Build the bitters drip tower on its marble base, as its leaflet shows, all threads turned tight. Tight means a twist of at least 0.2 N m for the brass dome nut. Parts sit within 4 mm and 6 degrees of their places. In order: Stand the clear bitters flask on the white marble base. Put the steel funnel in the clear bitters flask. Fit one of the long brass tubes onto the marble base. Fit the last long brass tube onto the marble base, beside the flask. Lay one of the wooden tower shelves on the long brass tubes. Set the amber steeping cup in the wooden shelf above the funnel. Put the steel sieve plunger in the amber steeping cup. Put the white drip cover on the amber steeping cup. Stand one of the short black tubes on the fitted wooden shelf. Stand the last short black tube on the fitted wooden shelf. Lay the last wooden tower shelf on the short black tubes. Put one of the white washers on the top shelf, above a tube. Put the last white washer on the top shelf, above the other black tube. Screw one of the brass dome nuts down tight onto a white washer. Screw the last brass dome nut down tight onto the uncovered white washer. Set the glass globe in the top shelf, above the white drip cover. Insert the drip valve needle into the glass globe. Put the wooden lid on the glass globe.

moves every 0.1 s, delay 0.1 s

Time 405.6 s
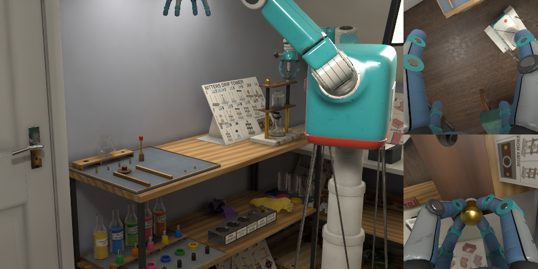C513 R608581888499600499532501595020t500484624i518500624m500517624r484500623e660532837 L490502685499600501537500593126t500573623i573500623m500427623r427500623e544486654

R501499500500556500500t500512494i483500491m500484492r514500492
R502499501500556500500t500513493i481500490m500482491r516500491
R502499501500556500500t500514493i480500490m500481490r518500490
R502498501500556500500
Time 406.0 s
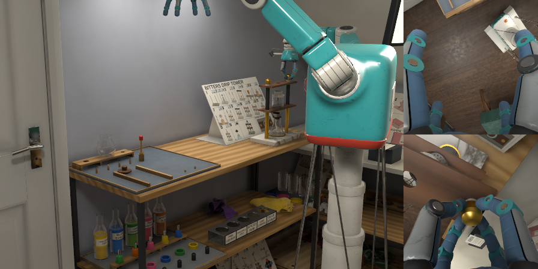C513 R608581887499600500592501540019t500484624i518500623m500517623r484500623e660532837 L490502685499600501537500593126t500573623i573500623m500427623r427500623e544486654

R502498501500556500500i480500490
R502499501500556500500e500496499
R503498501500556500500
R503498501500556499500
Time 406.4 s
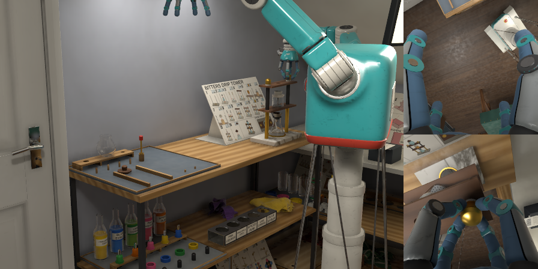C513 R608581887499600501591501459019t500484624i518500623m500517623r484500623e660531837 L490502685499600501537500593126t500573623i573500623m500427623r427500623e544486654

R503499501500557499500
R503498500500557500500
R503498500500556500500
R503499500500556500500
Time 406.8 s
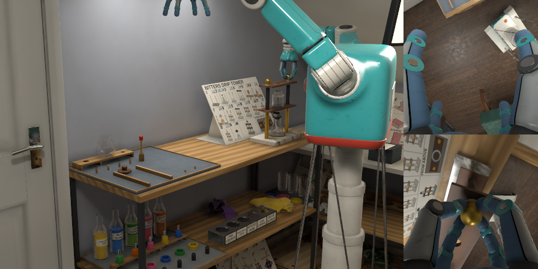C513 R608581888500600501531501405019t500484624i517500623m500517623r484500623e660531837 L490502685499600501537500593126t500573623i573500623m500427623r427500623e544486654

R503498500500556500500
R503498500499556500500
R503499499499556500500
R503498499499556500500
